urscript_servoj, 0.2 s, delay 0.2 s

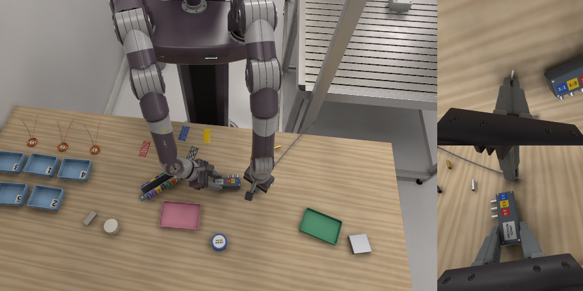R joints -19 80 22 53 -105 -41 -141, 480 102 32, -4 65 -76, 100 6 -1, 36. L joints 8 66 33 57 0 23 138, 492 246 15, 0 0 -100, -57 -82 0, 4. Torso joints 899. Camera 928 154 1130, -48 -4 -88, -5 100 -2
servoj([-0.3281, 1.3932, 0.3883, 0.9236, -1.8269, -0.7080, -2.4559]) # right
rq_move(158) # right
servoj([0.1314, 1.1556, 0.5825, 1.0007, -0.0009, 0.4047, 2.4091]) # left
rq_move(244) # left
set_torso([0.899])

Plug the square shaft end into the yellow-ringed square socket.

servoj([-0.3121, 1.2749, 0.4257, 0.9843, -1.7607, -0.7704, -2.4923]) # right
rq_move(185) # right
servoj([0.1598, 1.0131, 0.6095, 1.1052, 0.0802, 0.4380, 2.3539]) # left
rq_move(255) # left
